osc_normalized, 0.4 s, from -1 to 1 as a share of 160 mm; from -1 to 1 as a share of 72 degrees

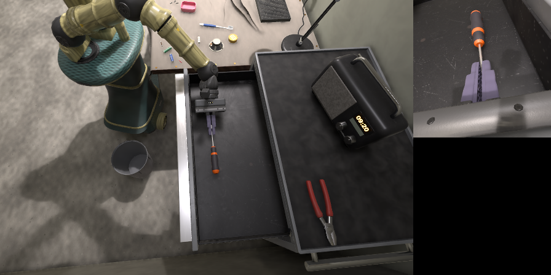R 339 651 869, 88 26 -41, 28 -96 1, 3. Camera 625 677 1553, -35 -6 -93, -20 98 2

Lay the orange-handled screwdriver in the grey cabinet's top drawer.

[-0.016, 0.006, 0.004, 0.000, 0.000, 0.001, 0.99]
